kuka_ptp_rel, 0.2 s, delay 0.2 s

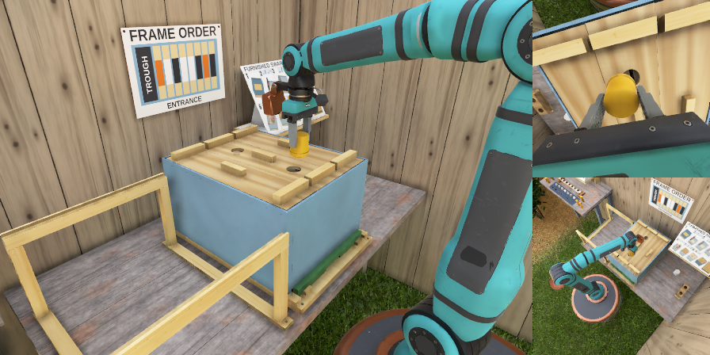R joints 22 -8 111 -1 77 -14, 533 -191 380, -1 -1 -100, 14 99 -1, 54. Base. Camera 95 644 716, 50 -75 -44, -83 -55 -1

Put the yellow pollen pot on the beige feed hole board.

PTP_REL {A1 -0.08, A2 0.01, A3 0.28, A4 0.00, A5 -0.30, A6 0.08}
GRIP(48.8)
